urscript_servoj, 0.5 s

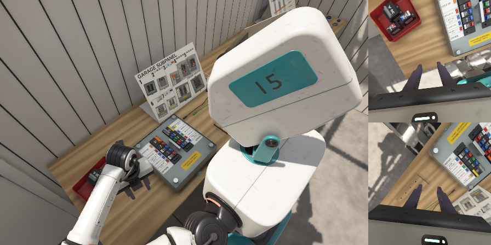R joints 110 60 -96 125 -76 93 120, 361 -240 197, 1 0 -100, 83 56 1, 50. L joints 115 70 -96 133 -72 97 -130, 314 271 208, 0 0 -100, -23 -97 0, 50. Torso joints 351. Base. Camera 18 335 946, 42 -43 -80, -72 -69 -1
servoj([1.9205, 1.0558, -1.6780, 2.1782, -1.3286, 1.6289, 2.0985]) # right
rq_move(156) # right
servoj([1.9994, 1.2303, -1.6781, 2.3151, -1.2592, 1.6912, -2.2736]) # left
rq_move(156) # left
set_torso([0.351])
set_base([0.000, 0.000, 0.0000])

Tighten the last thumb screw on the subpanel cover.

servoj([1.9492, 1.2115, -1.6282, 2.3073, -1.2763, 1.7054, 1.8747]) # right
servoj([2.0007, 1.2263, -1.6780, 2.3113, -1.2609, 1.6992, -2.2499]) # left
set_base([0.000, 0.000, 0.0001])
